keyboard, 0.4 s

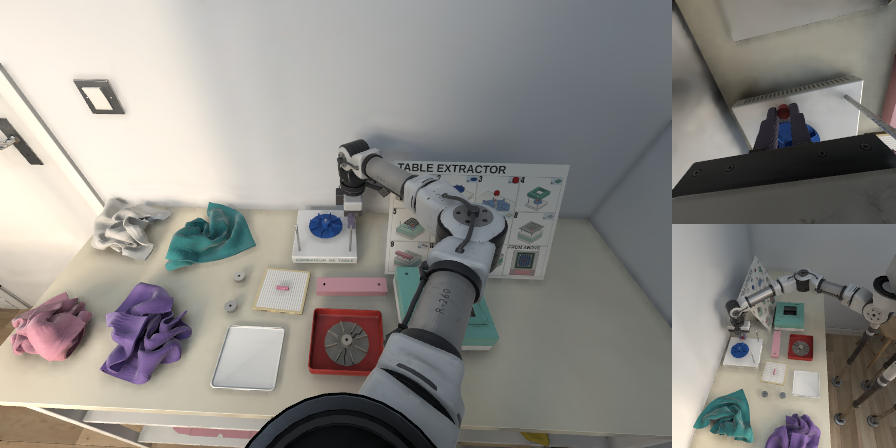R 44 621 616, 0 100 0, -1 0 -100, 17. Base. Head 2 46. Camera 678, 0 72 70, 100 0 0

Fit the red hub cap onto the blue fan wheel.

> a38 r34 w2 x8
